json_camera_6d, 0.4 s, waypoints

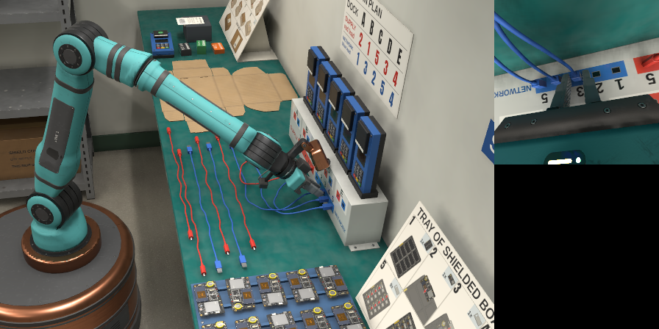R 197 71 1739, 71 48 52, -20 -57 80, 21. Base. Camera 1098, 3 -82 -57
{"arm": {"position": [0.197, 0.071, 1.739], "rotation": [-0.677, 0.670, 0.303, -0.203, -0.566, 0.799], "gripper": 0.021}, "base": [0.000, 0.000, 0.000]}

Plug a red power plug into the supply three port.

{"arm": {"position": [0.192, 0.063, 1.731], "rotation": [-0.679, 0.672, 0.297, -0.213, -0.566, 0.796], "gripper": 0.021}, "base": [0.000, 0.000, 0.000]}
